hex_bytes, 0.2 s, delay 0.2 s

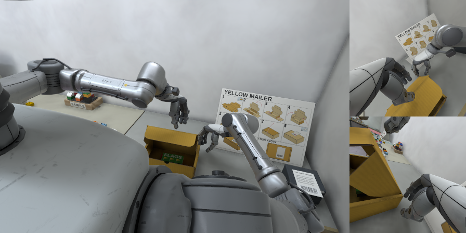R 169 572 727, -25 97 1, -53 -15 84, 30, tips 15 28 134, 25 74 135, 7 74 135, -11 74 132. L 43 418 669, 16 98 -14, -55 -3 -83, 30, tips 15 -28 134, 25 -73 135, 7 -74 136, -11 -74 131. Base. Camera 1437, 3 50 86, 100 -6 0

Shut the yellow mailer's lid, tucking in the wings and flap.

8447ED80D800800800B6C80080080080080080080080080080080080080880B7FC800800800B6A800800800800800800800800800800800800800800800
